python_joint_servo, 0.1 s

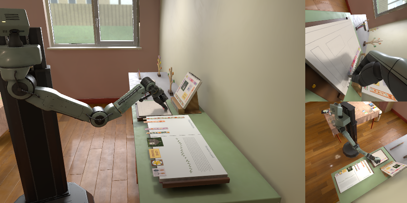R joints -88 53 73 25 -81 -78, 35 805 17, 21 57 -80, -94 35 0, 0, tips 20 50 149, 22 65 150, 8 54 76, -13 52 68. Torso joints 371. Base. Camera 1277 164 559, -86 38 -34, 40 92 1
arm.servo_j([-1.530, 0.920, 1.269, 0.440, -1.410, -1.366])
arm.gripper.move(0.000)
arm.move_thumb(0.020, 0.050, 0.149)
arm.move_index(0.022, 0.065, 0.150)
arm.move_middle(0.008, 0.054, 0.076)
arm.move_ring(-0.013, 0.052, 0.068)
torso.move(0.371)
base.move(0.000, 0.000, 0.000)

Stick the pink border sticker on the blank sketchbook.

arm.servo_j([-1.533, 0.921, 1.267, 0.430, -1.411, -1.369])
arm.move_thumb(0.024, 0.061, 0.146)
arm.move_index(0.024, 0.055, 0.147)
arm.move_middle(0.008, 0.053, 0.077)
